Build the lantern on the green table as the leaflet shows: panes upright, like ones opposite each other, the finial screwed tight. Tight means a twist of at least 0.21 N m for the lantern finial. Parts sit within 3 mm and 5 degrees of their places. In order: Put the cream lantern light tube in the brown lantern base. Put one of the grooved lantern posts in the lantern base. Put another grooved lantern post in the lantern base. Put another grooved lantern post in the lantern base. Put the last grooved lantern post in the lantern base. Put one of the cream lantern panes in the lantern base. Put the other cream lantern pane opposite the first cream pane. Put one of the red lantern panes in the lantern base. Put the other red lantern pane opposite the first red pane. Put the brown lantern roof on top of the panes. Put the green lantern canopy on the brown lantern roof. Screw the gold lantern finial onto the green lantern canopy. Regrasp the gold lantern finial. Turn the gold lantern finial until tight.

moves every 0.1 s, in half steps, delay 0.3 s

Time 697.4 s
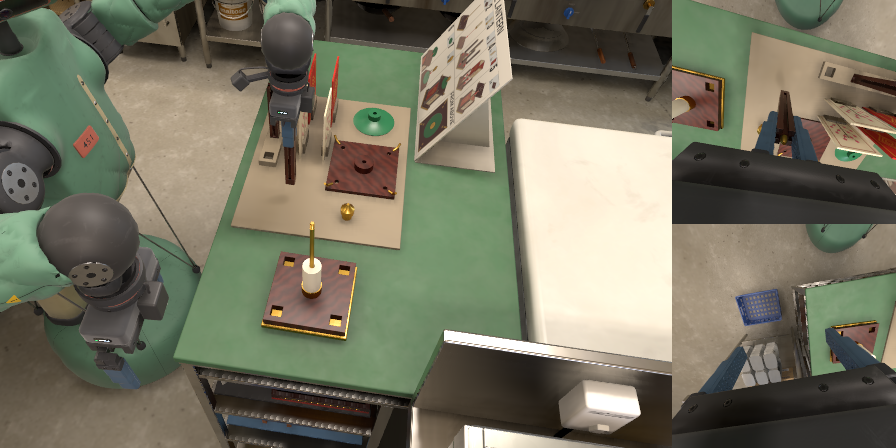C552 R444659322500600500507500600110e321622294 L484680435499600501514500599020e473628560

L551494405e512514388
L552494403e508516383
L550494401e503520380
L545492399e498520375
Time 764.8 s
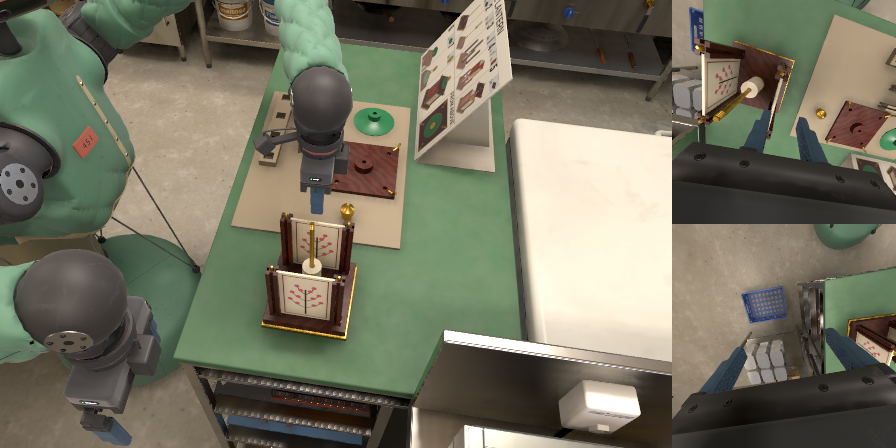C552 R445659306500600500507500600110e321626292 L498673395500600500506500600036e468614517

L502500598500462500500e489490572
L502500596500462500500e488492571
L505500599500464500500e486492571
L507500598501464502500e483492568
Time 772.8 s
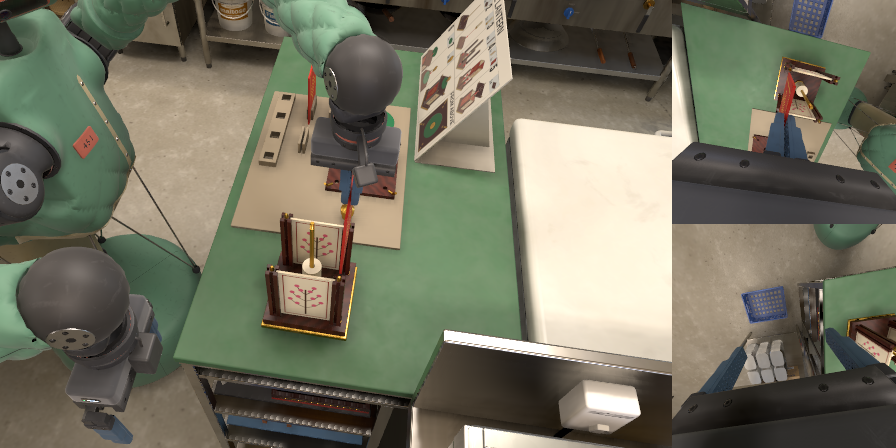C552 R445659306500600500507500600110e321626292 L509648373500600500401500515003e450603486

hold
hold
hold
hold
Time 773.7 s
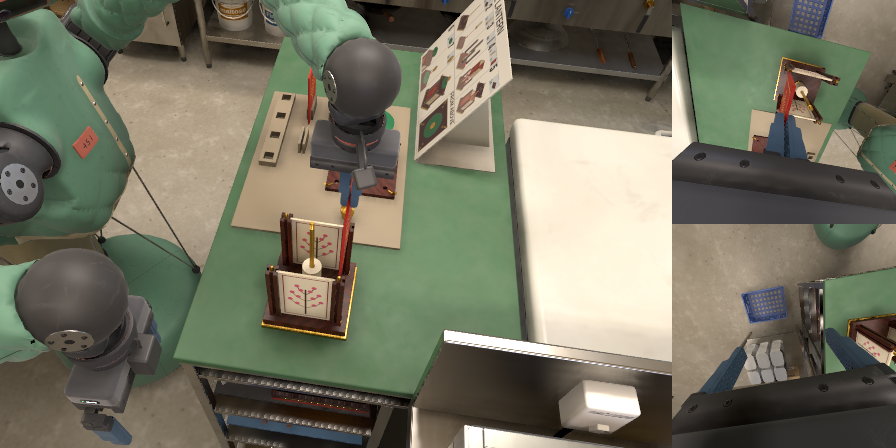C552 R445659306500600500507500600110e321626292 L509648373500600500401500516003e450603486

L497506505
L497508505498500499500
L497506505
L497506505
L497506503
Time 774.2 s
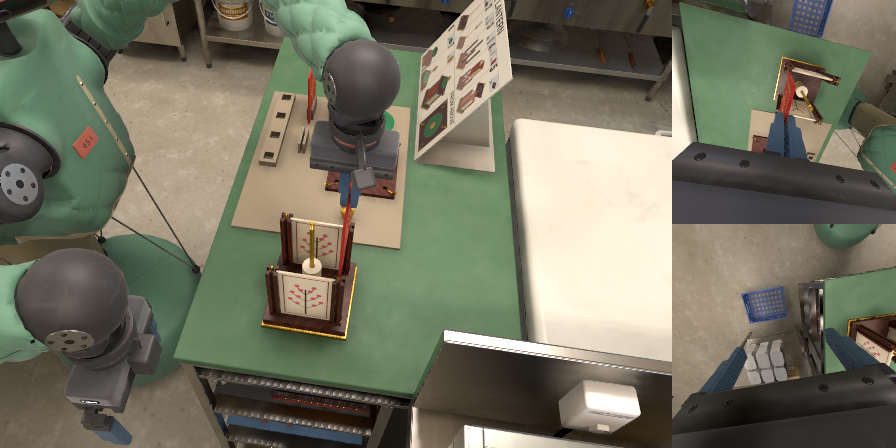C552 R445659306500600500507500600110e321626292 L509649373500600500401500516003e450603486

L499502502
hold
hold
hold
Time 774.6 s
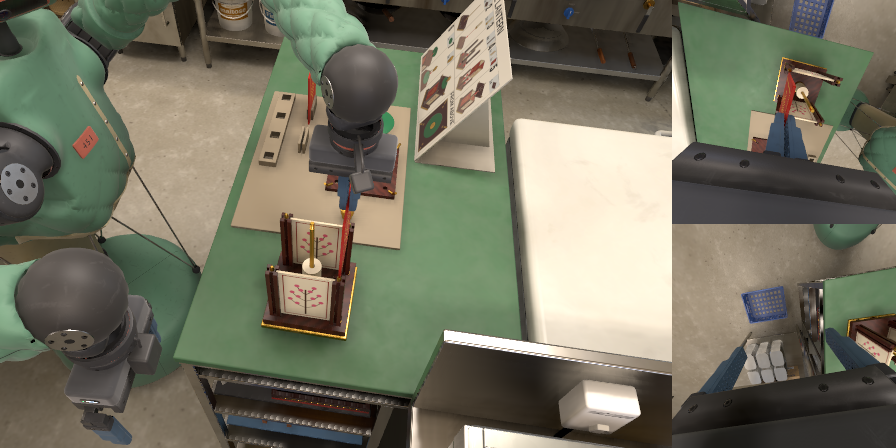C552 R445659306500600500507500600110e321626292 L509652373501600499401501516003e451603488

L497508503
L497522503
L499544502e514524485
L499560504e517526487
L497572503e521530487
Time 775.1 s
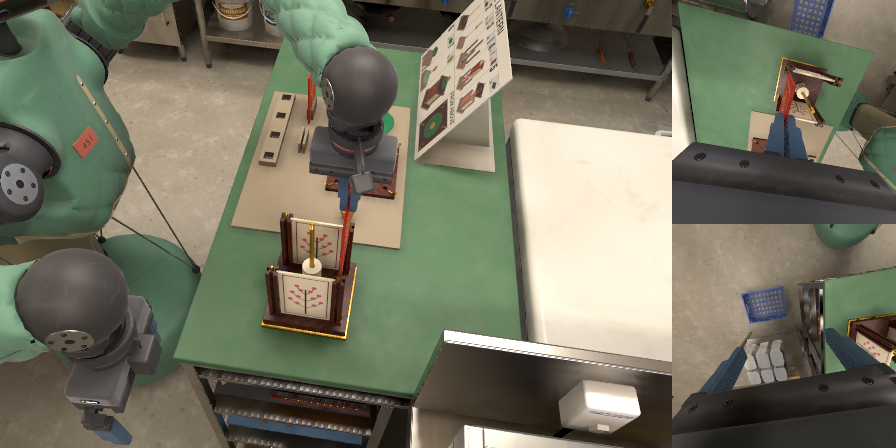C552 R445659306500600500507500600110e321626292 L509652373501600499401501516003e451603488

L497572503e521532487
L497570503e521532485
L497568503e523536485
L497562503e520534483
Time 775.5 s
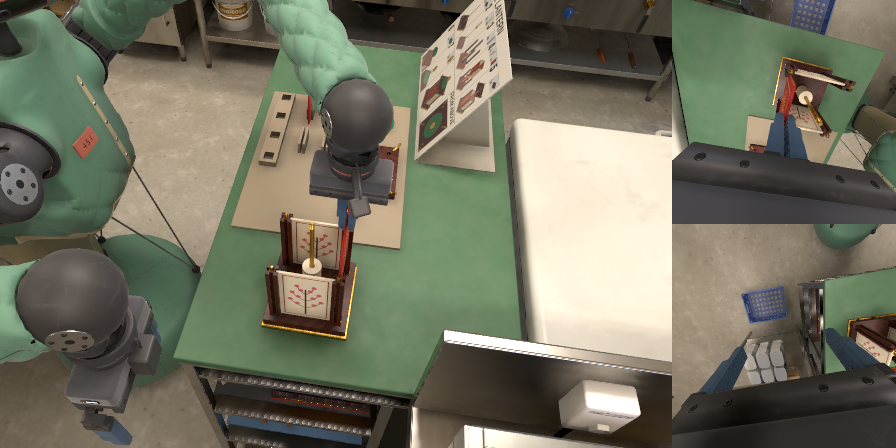C552 R445659306500600500507500600110e321626292 L509665373500600500401501516003e454606489

L499550502
L499532502
L497518503
L497506503
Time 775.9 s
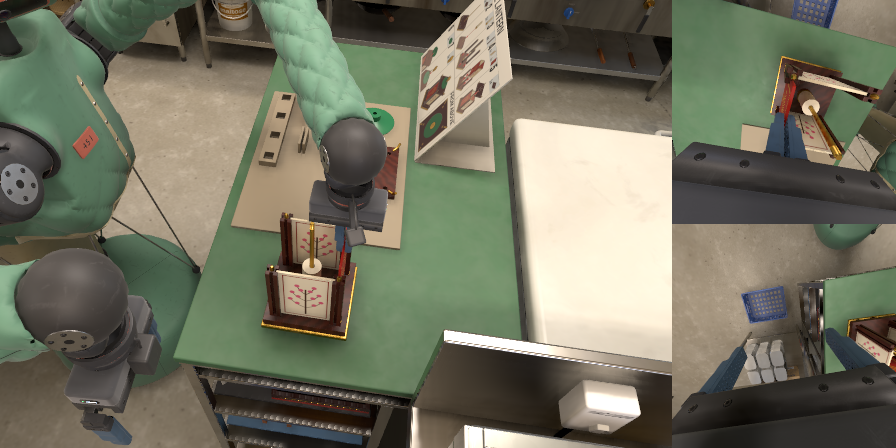C552 R445659306500600500507500600110e321626292 L509680373500600499401500516003e458610490

hold
hold
hold
hold
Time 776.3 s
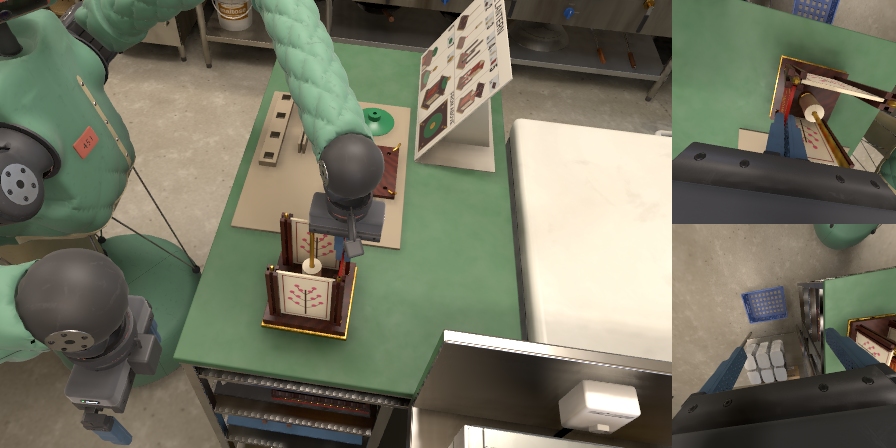C552 R445659306500600500507500600110e321626292 L509685373501600500401501516003e459611490

L497498503500500500517
hold
hold
L499498502
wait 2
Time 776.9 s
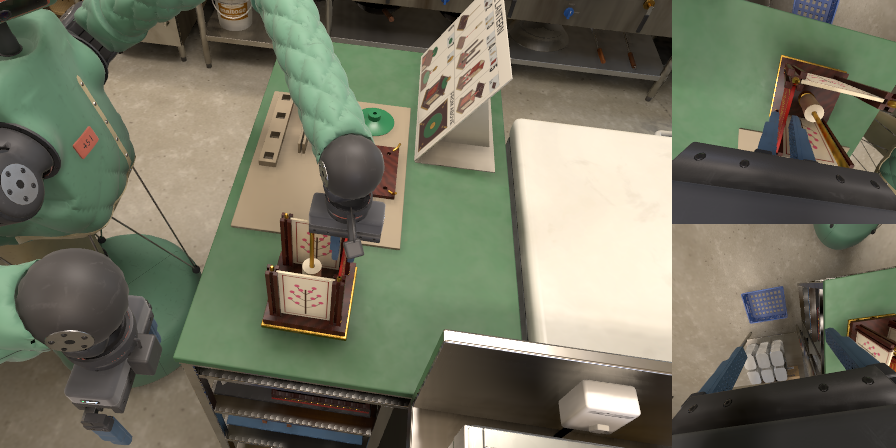C552 R445659306500600500507500600110e321626292 L509686373501600500401501516020e459611490

hold
L497484503
L497466505
L497442511e493494490
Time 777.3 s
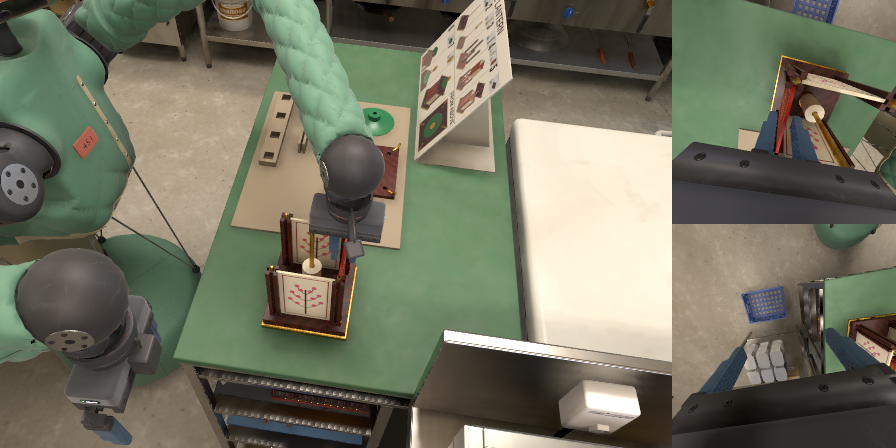C552 R445659306500600500507500600110e321626292 L509686373500600500401500516020e459611490

L496430522500500500516e489484499
L490442551e494478529
L487464581e500476563
L488484604e504476582
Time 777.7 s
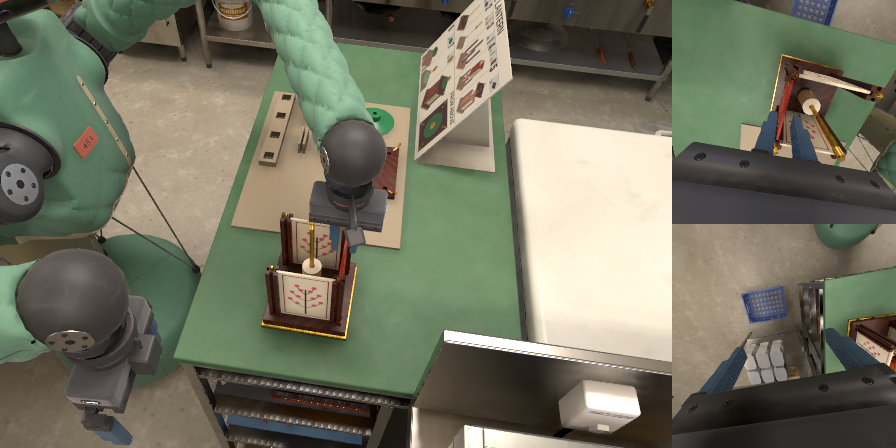C552 R445659306500600500507500600110e321626292 L509678374500600500401500516020e458609491

L487494610e503478587
L484500613e501482592
L482500612500498500500e498486590
L484500612e496490589
